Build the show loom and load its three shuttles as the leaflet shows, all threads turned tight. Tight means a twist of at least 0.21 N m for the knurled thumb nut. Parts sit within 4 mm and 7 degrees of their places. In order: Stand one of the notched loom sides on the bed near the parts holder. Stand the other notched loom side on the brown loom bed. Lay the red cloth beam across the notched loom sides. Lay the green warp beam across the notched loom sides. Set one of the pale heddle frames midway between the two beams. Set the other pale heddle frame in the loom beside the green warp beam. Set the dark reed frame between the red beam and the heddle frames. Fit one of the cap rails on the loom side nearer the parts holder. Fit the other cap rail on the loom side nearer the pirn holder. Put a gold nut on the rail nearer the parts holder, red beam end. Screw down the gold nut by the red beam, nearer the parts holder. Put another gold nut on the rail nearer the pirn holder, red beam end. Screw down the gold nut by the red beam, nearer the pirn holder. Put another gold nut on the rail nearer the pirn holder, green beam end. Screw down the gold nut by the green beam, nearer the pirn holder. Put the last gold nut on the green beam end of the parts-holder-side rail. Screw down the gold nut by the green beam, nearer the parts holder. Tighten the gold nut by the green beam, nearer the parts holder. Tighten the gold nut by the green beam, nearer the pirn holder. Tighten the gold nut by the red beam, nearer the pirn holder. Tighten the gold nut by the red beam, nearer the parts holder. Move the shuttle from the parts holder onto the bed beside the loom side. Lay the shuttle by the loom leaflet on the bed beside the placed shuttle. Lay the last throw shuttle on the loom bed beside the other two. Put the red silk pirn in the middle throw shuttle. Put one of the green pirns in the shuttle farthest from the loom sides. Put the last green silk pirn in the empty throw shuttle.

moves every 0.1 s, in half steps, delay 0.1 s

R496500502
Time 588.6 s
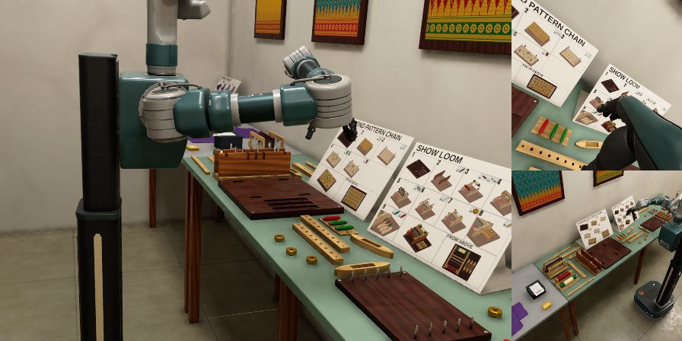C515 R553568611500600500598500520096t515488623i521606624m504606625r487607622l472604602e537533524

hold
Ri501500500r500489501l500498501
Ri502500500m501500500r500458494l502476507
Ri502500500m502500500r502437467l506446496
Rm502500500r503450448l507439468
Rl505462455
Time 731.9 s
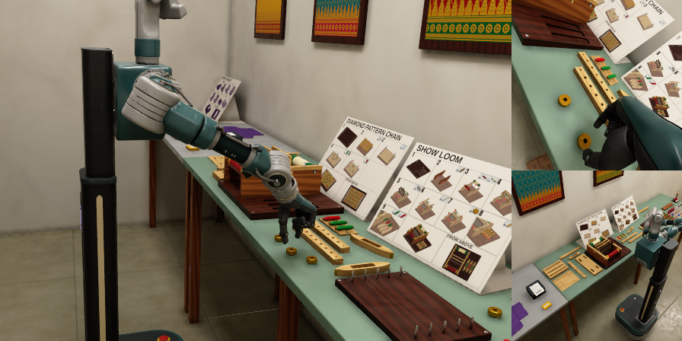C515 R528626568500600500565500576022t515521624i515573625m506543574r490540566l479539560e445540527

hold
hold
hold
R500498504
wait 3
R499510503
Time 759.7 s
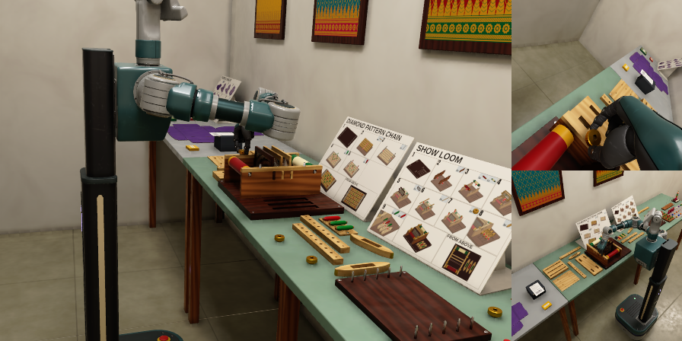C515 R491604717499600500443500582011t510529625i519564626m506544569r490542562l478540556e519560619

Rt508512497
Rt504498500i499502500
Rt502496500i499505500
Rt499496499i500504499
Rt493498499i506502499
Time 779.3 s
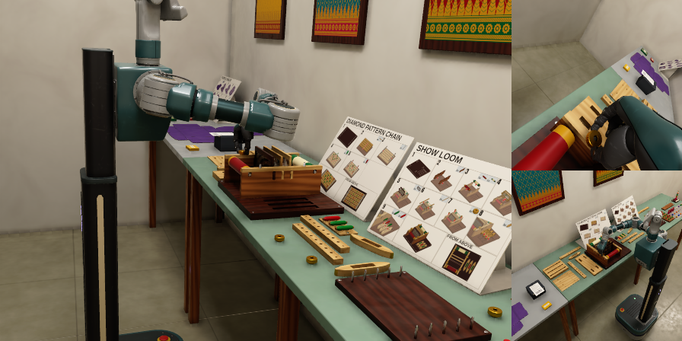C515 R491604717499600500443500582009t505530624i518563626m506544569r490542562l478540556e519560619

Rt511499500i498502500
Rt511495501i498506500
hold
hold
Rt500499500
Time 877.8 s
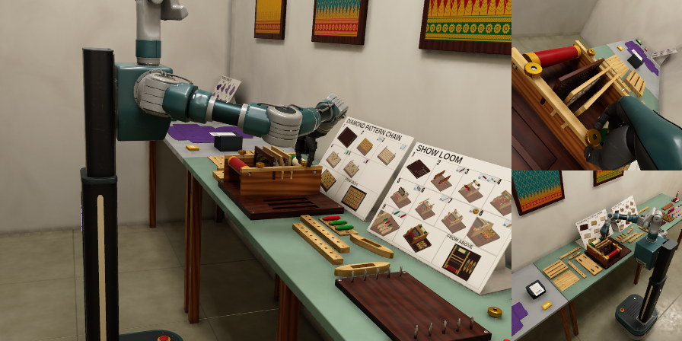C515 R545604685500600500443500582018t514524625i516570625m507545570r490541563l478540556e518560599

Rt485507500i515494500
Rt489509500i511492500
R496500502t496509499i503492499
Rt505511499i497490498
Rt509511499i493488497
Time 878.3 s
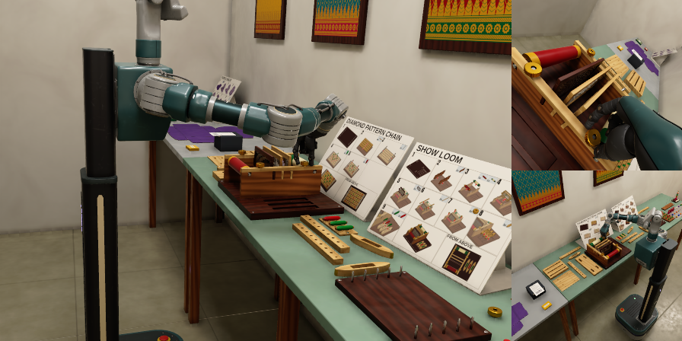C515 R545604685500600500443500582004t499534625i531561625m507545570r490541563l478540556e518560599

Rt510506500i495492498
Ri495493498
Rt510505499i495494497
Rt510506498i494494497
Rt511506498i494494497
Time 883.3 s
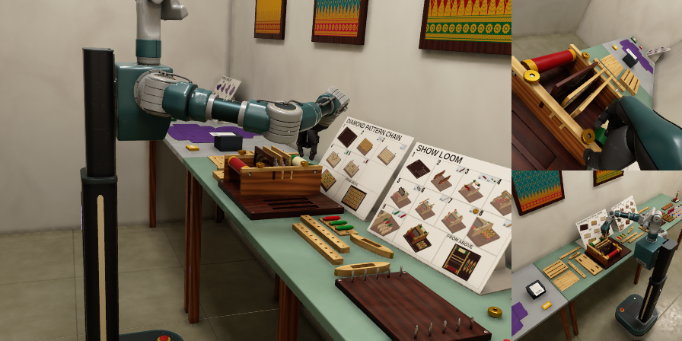C515 R547597682500600500448500586022t514521624i515573625m506544574r490540566l479539560e518557596

R527500427500538500500
R530506424500540500500
R528504424500540500500
R528506424500540500500
R528504424500540500500e471492438
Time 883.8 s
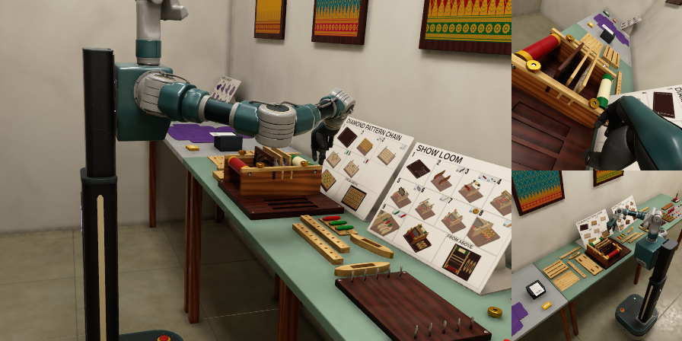C515 R554597663500600500480500598022t514521624i515573625m506544574r490540566l479539560e513556578

R528506424498540501500
R527504427499540498500
R525506432499536498500
R519502444500530500500
R513500459500522500500
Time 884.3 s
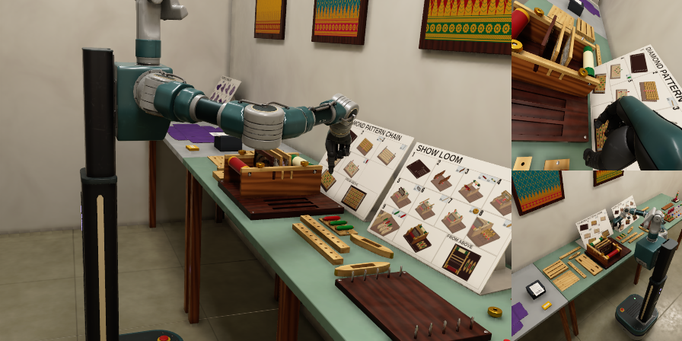C515 R562599644500600500514500599022t514521624i515573625m506544574r490540566l479539560e504555563

R506500478500512500500
R501500493
hold
hold
hold
B500498500
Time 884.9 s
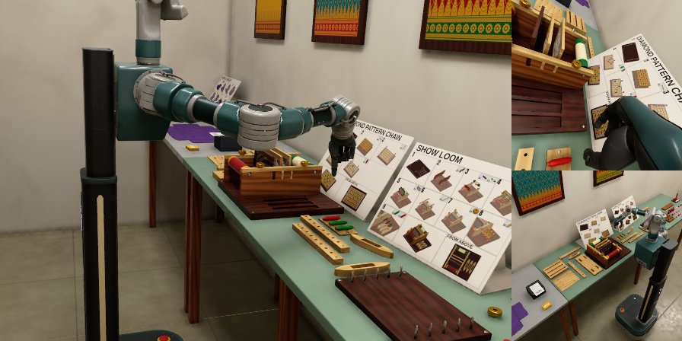C515 R564599640500600500522500598022t514521624i515573625m506544574r490540566l479539560e502554559

B501493500
B503485500
B505476500
B507468500
R499500498 B508462500
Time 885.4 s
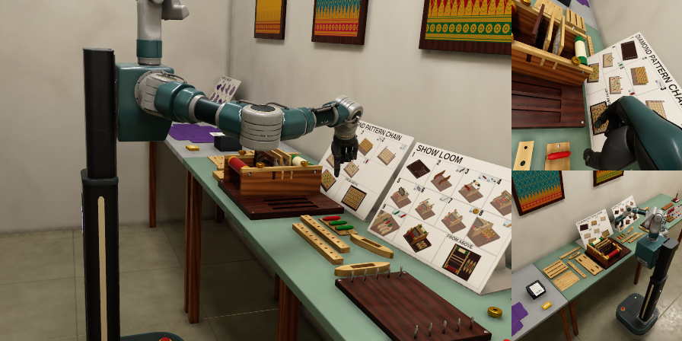C515 R566599635500600500522500598022t514521624i515573625m506544574r490540566l479539560e505554555

B509457500
B509453500
B510450500
B510449500
B510449500
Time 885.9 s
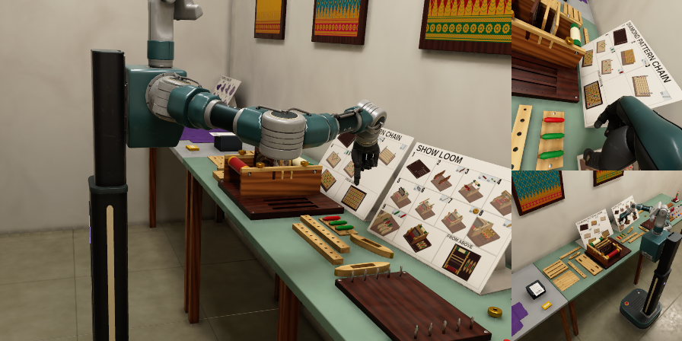C515 R578599615500600500522500598022t514521624i515573625m506544574r490540566l479539560e516554535

B510451500
B509454500
B508458500
B507464500
B506470500
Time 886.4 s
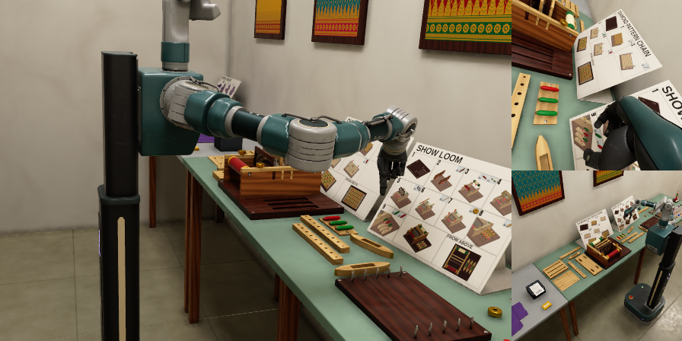C515 R591599594500600500522500598022t514521624i515573625m506544574r490540566l479539560e529554514

B505478500
B503485500
hold
hold
hold
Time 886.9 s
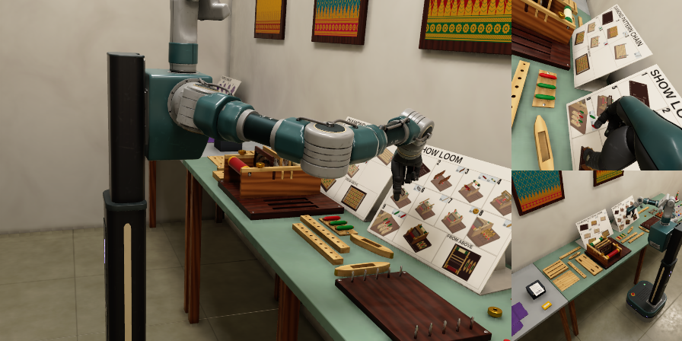C515 R596599584500600500522500598022t514521624i515573625m506544574r490540566l479539560e535554504

hold
hold
hold
hold
hold
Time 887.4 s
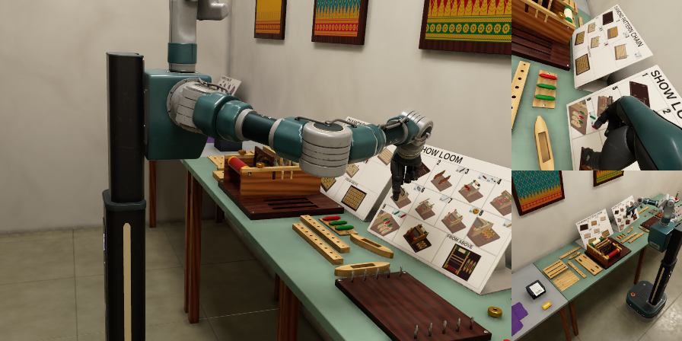C515 R596599585500600500522500598022t514521624i515573625m506544574r490540566l479539560e534554505

hold
R500502491500506500500
R506506478500512500500
R513512459500520500500
R520516446500528500500
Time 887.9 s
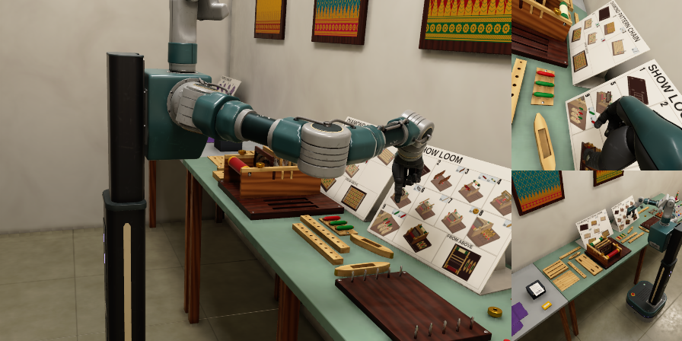C515 R597600582500600500527500596022t514521624i515573625m506544574r490540566l479539560e533555503

R524520435500534500500
R527522432499538498500
R526522430499538498500
R525522428500538500500
R525522428500538500500
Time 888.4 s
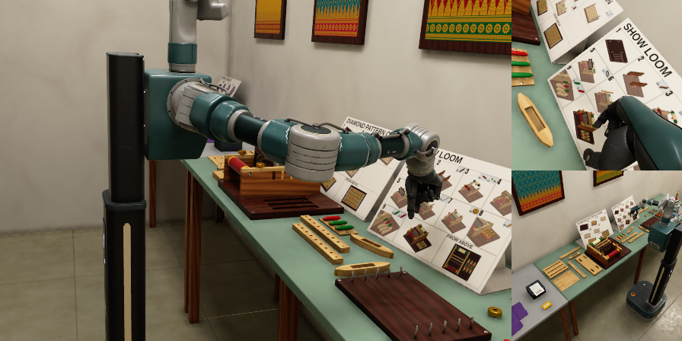C515 R604606564500600500555500583022t514521624i515573625m506544574r490540566l479539560e527555496

R528520429499538498500
R526522430499538498500e485492485
R525522428500538500500
R527520427500538500500
R526522430500538500500
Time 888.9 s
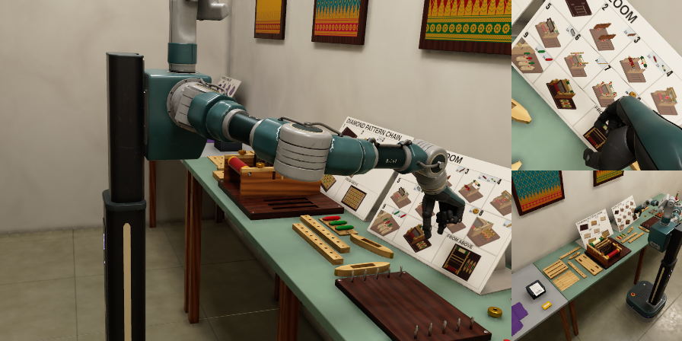C515 R612612546500600501580500560022t514521624i515573625m506544574r490540566l479539560e522554491

R526522430499538498500
R525522428497538499500
R525522428498538501500
R526522430500538500500
R526522430499538498500
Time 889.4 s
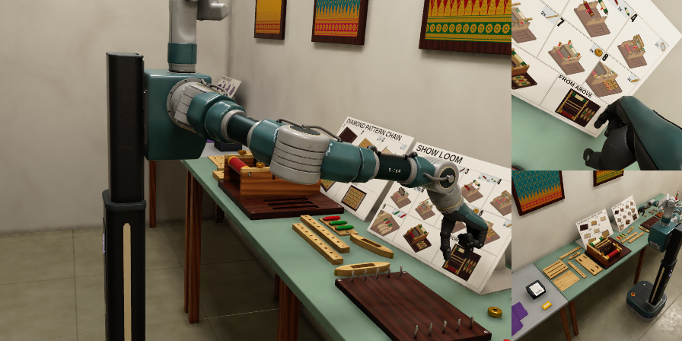C515 R619618527499600500595501530022t514521624i515573625m506544574r490540566l479539560e520555490

R526520430499538498500
R525520428500538500500
R526522430500536500500
R524520435497534499500
R521518443497532499500e522506521
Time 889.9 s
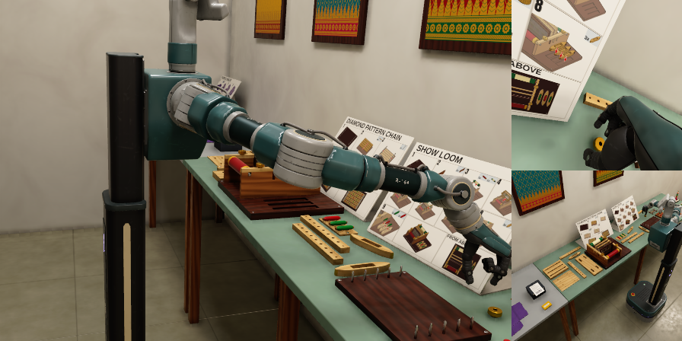C515 R627624508499600501600501497022t514521624i515573625m506544574r490540566l479539560e522557492

R514512457497524499500
R510506472499516498500
R503502488
R499498498500502500500
hold
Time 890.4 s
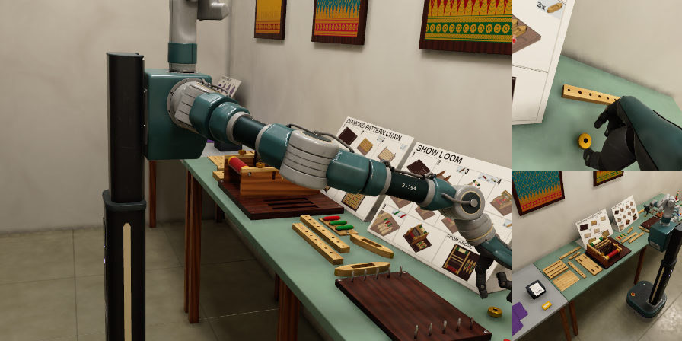C515 R631627500500600500598500482022t514521624i515573625m506544574r490540566l479539560e526558496

hold
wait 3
R494496502
hold
hold
hold
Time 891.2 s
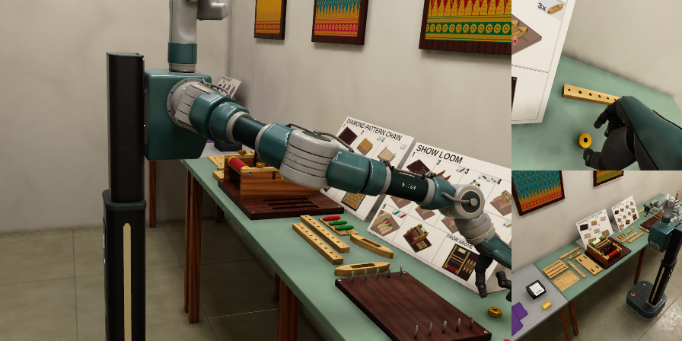C515 R630627500500600500598500482022t514521624i515573625m506544574r490540566l479539560e525558495

R498508501
R498518501
R499528503
R499530503
R499526503
R496520502
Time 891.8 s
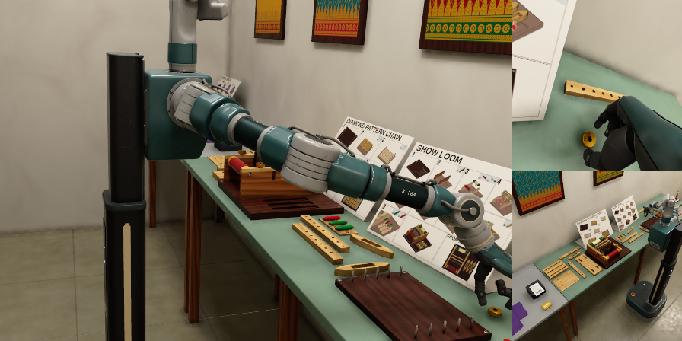C515 R631632500500600500598501482022t514521624i515573625m506544574r490540566l479539560e527560497

R496510500
R496502502
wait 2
Rt501502500i500498500
Rt501504500i500495500
hold
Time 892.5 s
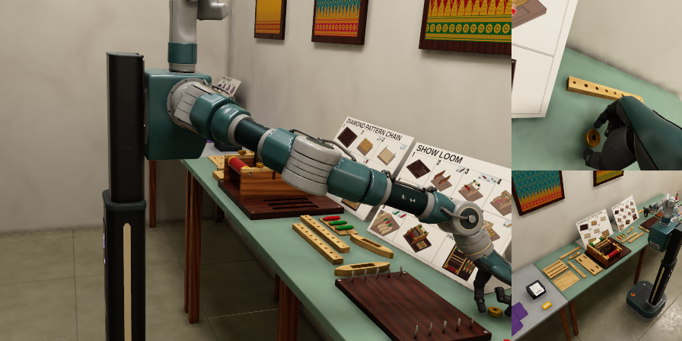C515 R631635500500600500598500482022t515522624i515573625m506544574r490540566l479539560e527561498

Rt500503500i500495500
Rt500503500i500495500
Ri500495500
Rt500503500i500495500
Rt500499500i500498499
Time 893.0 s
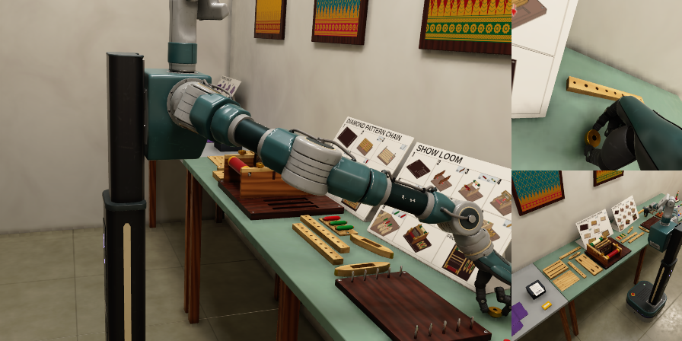C515 R631635500500600500598500482014t515526624i515566626m506544574r490540566l479539560e527561498

Rt500504499i501495498m500500499r500500499l500500499
Rt500509498i501491497m500500497r500500497l500500497
R496496502t501511498l501500497
R495482504t501510498m500500497r500500497
R494466507499498498500m500500497r500500497l501501498
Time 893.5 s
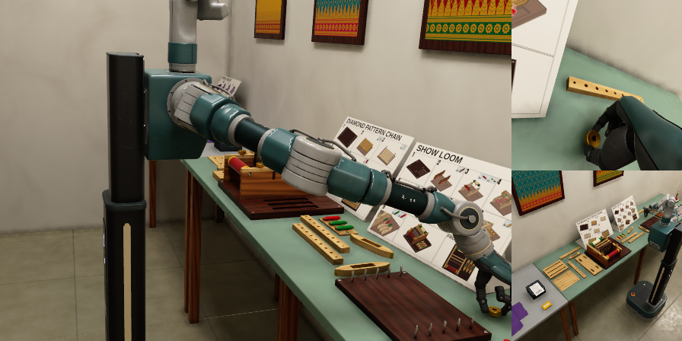C515 R631635500500600500598500482012t515527624i515564625m506544572r490540564l479539557e527561498

R486456523499488498500m500500497l501500498
R477458543500476500500m500500497r500500497l500500498
R472462560500466500500m500500497r500500497l500500498
R472466567500462500500
R471468569500462500500m500500497r499501497l500501498
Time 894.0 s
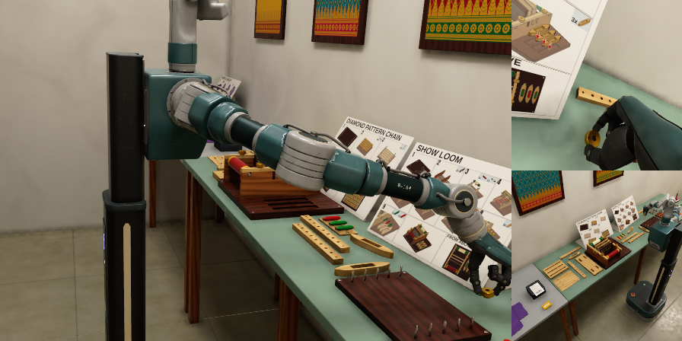C515 R628626507500600500600500496012t515527624i515564625m506544567r491540560l479540554e523558493

R469468570501462502500
R469466568500460500500
R470466567500460500500m500501498r500501499l500501499e496488495
R470468567500462500500
R470470567501462502500
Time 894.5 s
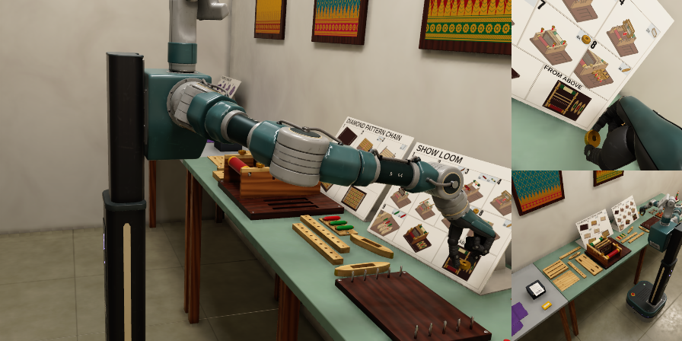C515 R621618524500600500595500531012t515527624i515564625m506544564r490541557l478541552e520555490

R471472563501464502500r500502499
R475474557502468499500
R480480544502476499500
R484486529500484500500
R491490515500492500500
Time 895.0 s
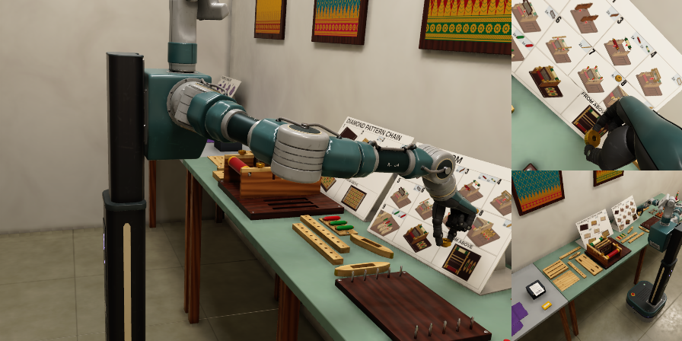C515 R614612539501600500582499557013t515527624i515564625m506545563r490543556l478541551e520554490

hold
hold
hold
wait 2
B500504500
B499512500
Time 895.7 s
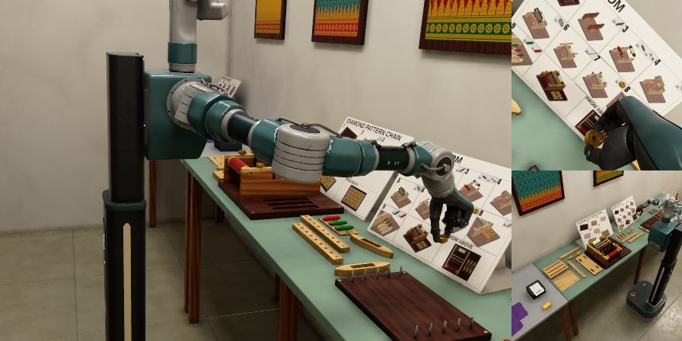C515 R614611541500600500580500560013t515527624i515564625m506545563r490543556l478541551e521554490

B498521500
B497530500
R495496504 B496538500
B496546500
B495552500
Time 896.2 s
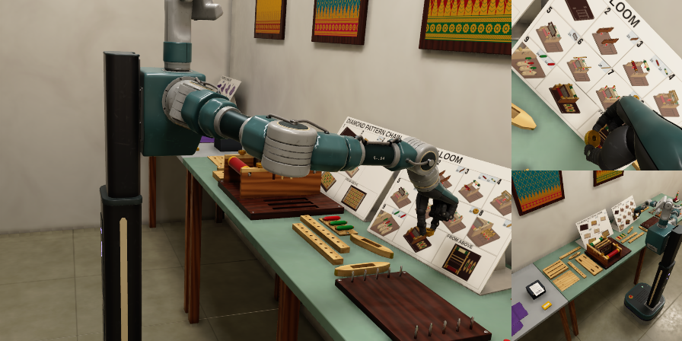C515 R608611553500600500580500560013t515527624i515564625m506545563r490543556l478541551e516554501

B495558500
B494563500
B494567501
B494570501
B493573500
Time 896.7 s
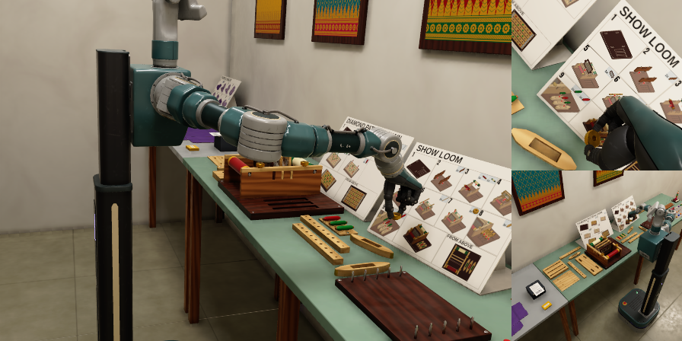C515 R595611582500600500580500560013t515527624i515564625m506545563r490543556l478541551e503554528

B493574500
B493574500
B493574500
B493572500
B494569500
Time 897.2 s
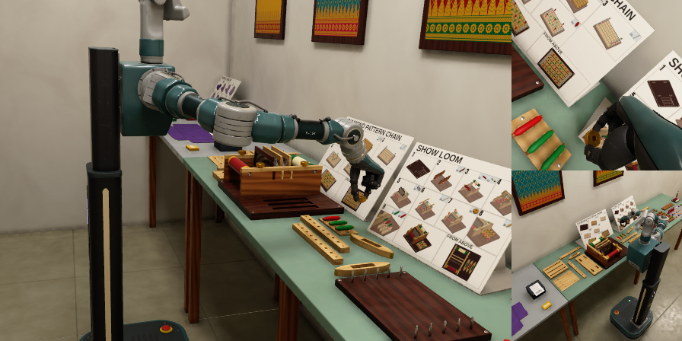C515 R579611617500600500580500560013t515527624i515564625m506545563r490543556l478541551e488554563

B494565500
B495561500
B495555500
B496549501
B496542500
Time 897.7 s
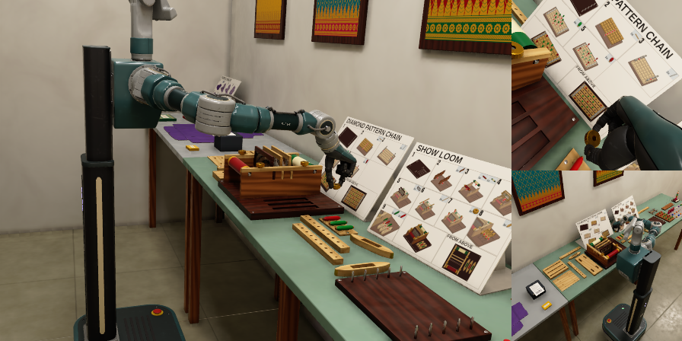C515 R566611646500600500580500560013t515527624i515564625m506545563r490543556l478541551e474554593

B497534500
B498525500
B498517500
B499508500
hold
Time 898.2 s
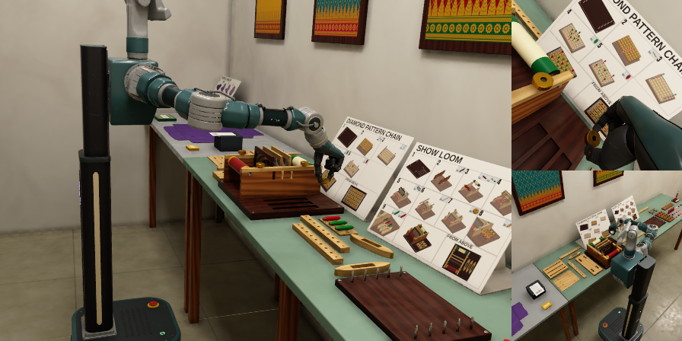C515 R560611659500600500580500560013t515527624i515564625m506545563r490543556l478541551e467554608

hold
hold
Rt499510497
hold
hold
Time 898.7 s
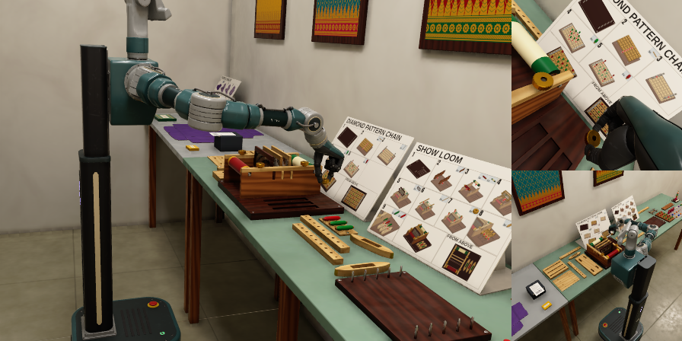C515 R560611659500600500580500560012t515528624i515564625m506545563r490543556l478541551e467554609

hold
R496482502t501509498
R495464504500498500500
R494438511500494500500
R491424519500490500500
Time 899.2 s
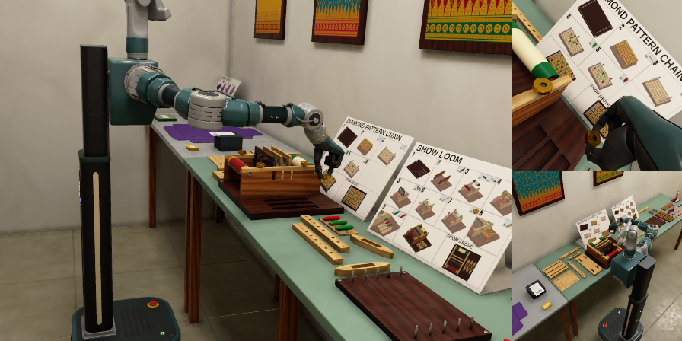C515 R559606659500600500580500560012t514528624i515564625m506545563r490543556l478541551e467553608

R483426536500480500500
R477442552500470500500
R473466562500464500500
R473486562500462500500
R471498563500462500500
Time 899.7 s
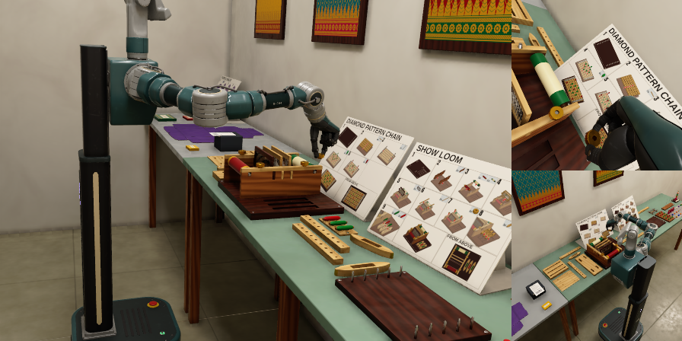C515 R555593670501600500564500577012t514528624i515564625m506545563r490543556l478541551e469551610

R471502563500462500500
R470502566500462500500e523504523
R471500565500462500500e527504527
R471500565500462500500e528502529
R471500563500462500500e526508530
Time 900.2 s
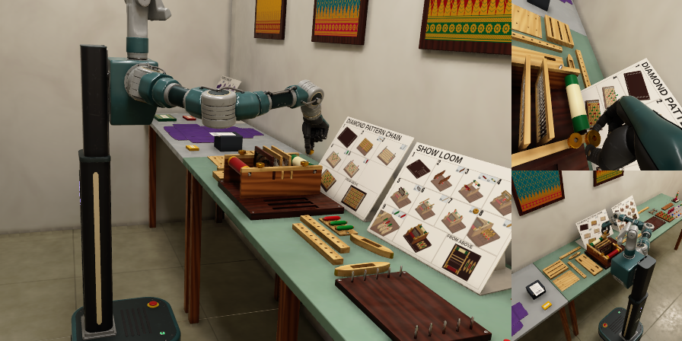C515 R548593686501600500534500594012t514528624i515564625m506545563r490543556l478541551e475552616

R471500563500462500500e528510534
R471502563501462502500t502509498i501492498e529510537
R471502563501462502500
R471502563500462500500
R471500565500462500500
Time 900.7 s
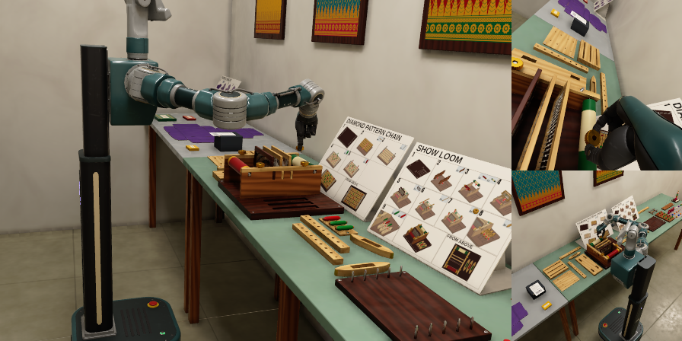C515 R541594702500600500501500600012t515528624i515565625m506545563r490543556l478541551e482554624

R471500565500462500500
R471500563500462500500
R471502563500464500500
R471502563500464500500
R471500563500462500500e526498559
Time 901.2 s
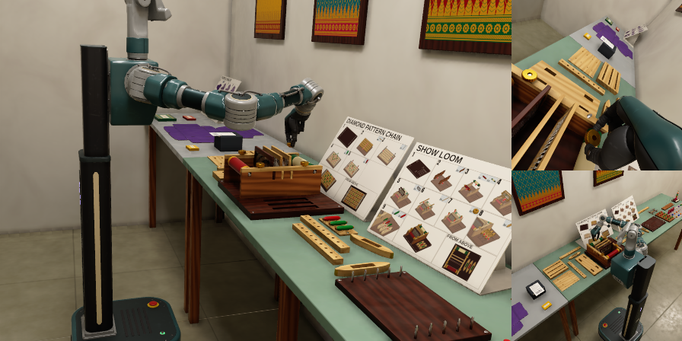C515 R535595718500600500468500595012t516528624i515565625m506545563r490543556l478541551e489557637

R474500559500464500500
R477502552500470500500
R483510536500480500500
R487516521500488500500
hold
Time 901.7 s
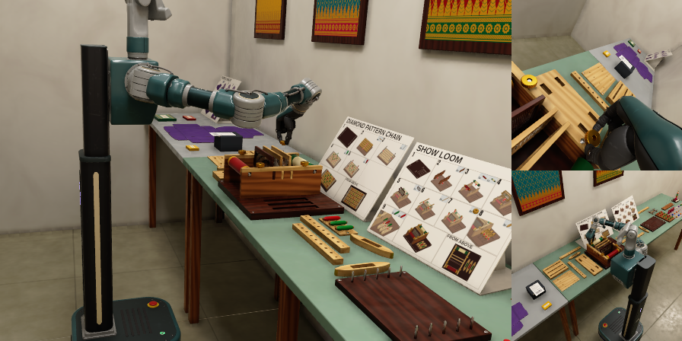C515 R529596731500600500445500583012t516528624i515565625m506545563r490543556l478541551e494557650

R496504502
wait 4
R498500501
hold
hold
hold
R498502501
R498506501499498498500
